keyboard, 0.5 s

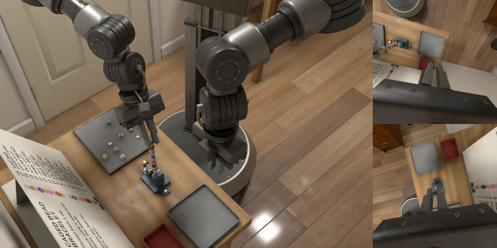R -91 846 629, 25 91 -32, -79 0 -61, 11. L 63 768 499, 0 100 0, 67 1 -74, 11. Base. Camera 1045, 0 78 63, 100 0 0

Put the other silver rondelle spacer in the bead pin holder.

R> r67 x3 L> x10
